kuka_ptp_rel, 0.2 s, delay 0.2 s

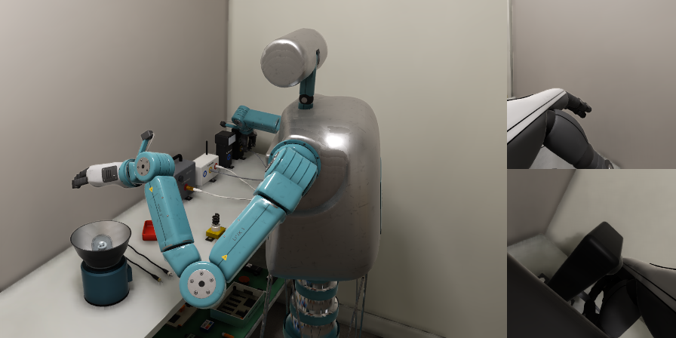R joints 25 57 -2 59 18 -81 84, 383 -734 36, 3 -1 -100, -24 -97 0, 0, tips 17 39 107, 19 53 108, 6 45 63. L joints 38 41 -11 129 38 -77 92, 543 213 316, 46 -71 -54, -84 -54 -1, 96, tips 15 12 123, 21 -106 124, 4 -106 125. Torso joints 286. Base. Camera -65 1269 878, 19 -89 -41, -97 -22 4

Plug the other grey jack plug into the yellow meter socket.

R: PTP_REL {A1 -5.17, A2 1.70, A3 2.11, A4 3.95, A5 2.24, A6 -0.55, A7 1.45}
R: SET_thumb({thumb_x -2.6, thumb_y -16.8, thumb_z 9.0})
R: SET_index({index_x -4.0, index_y 18.1, index_z 9.0})
R: SET_middle({middle_x 0.0, middle_y -0.4, middle_z 5.2})
L: PTP_REL {A1 -0.28, A2 0.24, A3 0.38, A4 0.54, A5 0.18, A6 -0.11, A7 0.17}
SET_base({forward 0.4, left -0.1, turn_left 0.14})
